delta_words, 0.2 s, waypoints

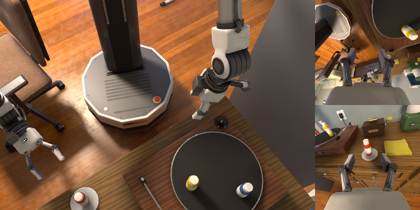R -331 934 234, 67 26 -69, -74 17 -65, 70. L 113 781 378, -24 97 -1, 2 0 -100, 62. Camera 1867, 0 90 43, 100 0 0

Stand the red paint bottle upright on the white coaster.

R left 7 up 7 away 5 tipaway 0 L right 1 near 1 tipaway 0
